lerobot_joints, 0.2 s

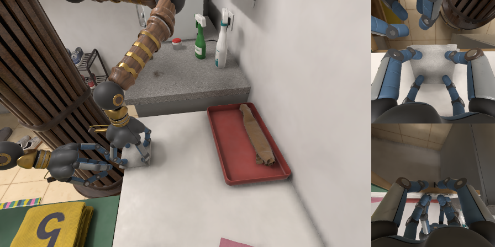R joints 103 80 -146 143 9 -26 -9, 395 -246 828, 56 46 -69, -8 86 51, 40, tips 0 -30 179, 30 0 179, 0 30 179, -30 0 179. L joints 3 88 -113 104 82 -68 82, 485 -160 842, 0 -1 -100, -94 35 0, 84, tips 0 53 179, 52 1 179, 0 -51 179, -52 0 179. Torso joints 335. Base. Camera 834 -445 1419, -26 62 -74, 94 33 -5
{"right_j1.pos": 102.7, "right_j2.pos": 80.4, "right_j3.pos": -146.0, "right_j4.pos": 142.9, "right_j5.pos": 8.8, "right_j6.pos": -26.4, "right_j7.pos": -8.9, "right_grip.pos": 20, "right_thumb_x.pos": 0.0, "right_thumb_y.pos": -29.7, "right_thumb_z.pos": 178.9, "right_index_x.pos": 29.7, "right_index_y.pos": 0.0, "right_index_z.pos": 178.8, "right_middle_x.pos": -0.1, "right_middle_y.pos": 29.7, "right_middle_z.pos": 178.9, "right_ring_x.pos": -29.6, "right_ring_y.pos": -0.2, "right_ring_z.pos": 178.8, "left_j1.pos": 3.1, "left_j2.pos": 88.1, "left_j3.pos": -112.7, "left_j4.pos": 104.3, "left_j5.pos": 81.7, "left_j6.pos": -67.9, "left_j7.pos": 82.4, "left_grip.pos": 43, "left_thumb_x.pos": 0.0, "left_thumb_y.pos": 52.9, "left_thumb_z.pos": 179.1, "left_index_x.pos": 51.7, "left_index_y.pos": 1.2, "left_index_z.pos": 179.0, "left_middle_x.pos": 0.3, "left_middle_y.pos": -51.1, "left_middle_z.pos": 178.5, "left_ring_x.pos": -51.8, "left_ring_y.pos": 0.2, "left_ring_z.pos": 178.8, "t1.pos": 335.0, "forward.pos": 0.0, "left.pos": 0.0, "turn_left.pos": 0.0}

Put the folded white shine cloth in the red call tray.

{"right_j1.pos": 102.8, "right_j2.pos": 80.5, "right_j3.pos": -146.0, "right_j4.pos": 142.6, "right_j5.pos": 8.8, "right_j6.pos": -26.0, "right_j7.pos": -8.9, "right_grip.pos": 21, "right_thumb_x.pos": 0.0, "right_thumb_y.pos": -30.6, "right_thumb_z.pos": 178.9, "right_index_x.pos": 30.7, "right_index_y.pos": 0.0, "right_index_z.pos": 178.8, "right_middle_x.pos": -0.1, "right_middle_y.pos": 30.7, "right_middle_z.pos": 178.9, "right_ring_x.pos": -29.7, "right_ring_y.pos": -0.2, "right_ring_z.pos": 178.7, "left_j1.pos": 1.9, "left_j2.pos": 88.1, "left_j3.pos": -113.3, "left_j4.pos": 103.3, "left_j5.pos": 81.7, "left_j6.pos": -67.4, "left_j7.pos": 82.8, "left_grip.pos": 45, "left_thumb_x.pos": 0.0, "left_thumb_y.pos": 53.5, "left_thumb_z.pos": 179.9, "left_index_x.pos": 54.8, "left_index_y.pos": 0.6, "left_index_z.pos": 179.9, "left_middle_x.pos": -0.2, "left_middle_y.pos": -53.6, "left_middle_z.pos": 179.2, "left_ring_x.pos": -52.0, "left_ring_y.pos": 0.0, "left_ring_z.pos": 178.9, "t1.pos": 336.1, "forward.pos": 0.0, "left.pos": 0.0, "turn_left.pos": 0.0}
